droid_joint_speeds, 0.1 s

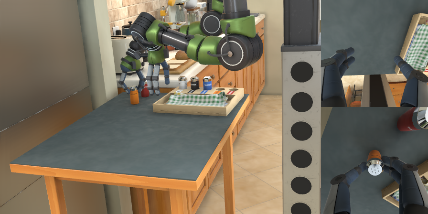R joints 8 16 72 34 -65 119, 609 -236 65, 0 0 -100, -70 -71 0, 30, tips 0 -24 145, 12 23 146, -12 22 146. L joints -16 -13 120 43 -93 111, 360 49 162, 0 -8 -100, -6 -99 8, 92, tips 0 55 146, 12 -53 147, -12 -54 147. Torso joints 807. Base. Camera -188 1393 525, 37 -88 -29, -93 -36 -9

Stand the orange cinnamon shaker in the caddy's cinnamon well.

[0.00, -0.02, 0.19, -0.04, -0.14, 0.10, 0.88, 0.000, 0.000, 0.000, 0.000, 0.000, 0.000, 0.000, 0.000, 0.000, 0.00, 0.00, 0.00, 0.00, 0.00, 0.00, 0.27, 0.000, 0.000, 0.000, 0.000, 0.000, 0.000, 0.000, 0.000, 0.000, 0.000, 0.000, 0.000, 0.00]
